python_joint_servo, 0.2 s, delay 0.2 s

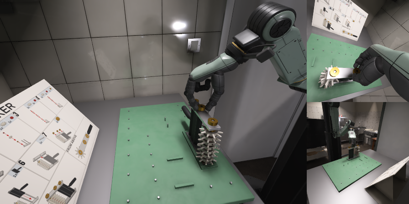R joints -20 -4 133 -24 -99 33, 482 70 193, 0 0 -100, 92 -40 0, 18, tips 20 36 148, 31 73 150, 7 73 149, -13 50 71. Torso joints 816. Base. Camera 631 481 422, 2 -89 -46, -100 0 -4
arm.servo_j([-0.342, -0.075, 2.313, -0.425, -1.722, 0.574])
arm.gripper.move(0.018)
arm.move_thumb(0.020, 0.036, 0.148)
arm.move_index(0.031, 0.073, 0.150)
arm.move_middle(0.007, 0.073, 0.149)
arm.move_ring(-0.013, 0.050, 0.071)
torso.move(0.816)
base.move(0.000, 0.000, 0.000)

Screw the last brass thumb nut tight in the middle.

arm.servo_j([-0.445, 0.006, 2.226, -0.648, -1.908, 0.910])
arm.gripper.move(0.003)
arm.move_thumb(0.020, 0.047, 0.145)
arm.move_index(0.030, 0.067, 0.148)
arm.move_middle(0.007, 0.068, 0.147)
arm.move_ring(-0.013, 0.050, 0.068)
